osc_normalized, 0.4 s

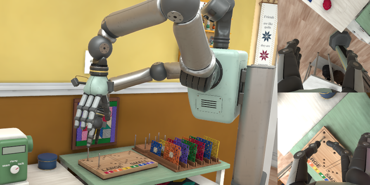R 682 -73 110, 8 30 -95, 39 -88 -25, 15, tips 0 -18 147, 23 100 131, 0 15 147, -23 99 132. L 342 445 382, 0 0 -100, 0 -100 0, 126, tips 0 76 145, 23 -74 147, 0 -74 147, -23 -74 147. Base. Camera -209 1371 635, 40 -91 -14, -91 -41 8

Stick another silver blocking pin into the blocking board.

[-0.043, -0.111, 0.171, -0.042, -0.009, -0.079, 0.68, 0.000, -0.008, -0.013, 0.000, 0.000, 0.000, 0.000, 0.018, 0.000, 0.000, 0.000, 0.000, -0.002, 0.001, 0.000, 0.000, 0.000, 0.000, -1.00, 0.000, 0.000, 0.000, 0.000, 0.000, 0.000, 0.000, 0.000, 0.000, 0.000, 0.000, 0.000, 0.000, 0.000, 0.000]
